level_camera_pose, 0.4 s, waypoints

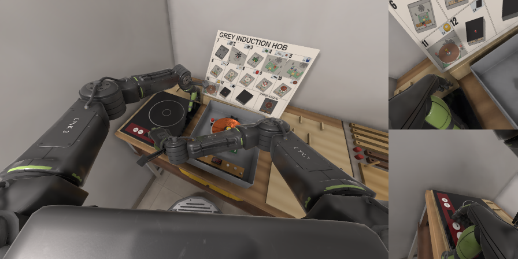R -175 516 276, -34 94 11, -45 -26 86, 72, tips 11 5 124, 21 92 125, 4 92 125, -12 92 122, -28 93 108. L 1 515 533, -2 98 -19, -42 -18 -89, 96, tips 15 12 123, 21 -104 125, 4 -106 126, -12 -106 122, -28 -104 102. Base. Head 3 55. Camera 555, 0 82 57, 100 0 0
R456629319466594511455474586072t500500500i500500500m500500500r500500500l500500500 L500629383498598481458482411096t500500500i500500500m500500500r500500500l500500500 B500500500 E500500

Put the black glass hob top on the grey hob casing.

R456627319467594511455474585075t503498500i500499500l500501499 L500626383499598481457482411096i500499500l500501500
